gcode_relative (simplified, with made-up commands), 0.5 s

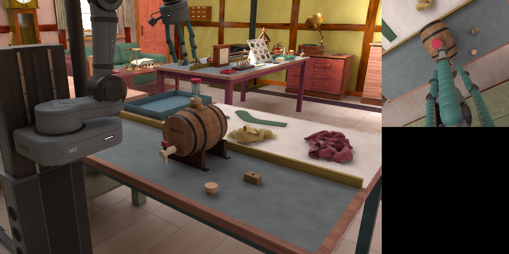R 197 450 1223, 8 24 -97, 97 22 13, 70. Base. Camera 993 -514 1382, -59 74 -32, 78 62 0

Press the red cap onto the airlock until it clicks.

G91 G1 X0.2 Y-12.3 Z8.5 A2.6 B-0.6 C0.0 S69.8
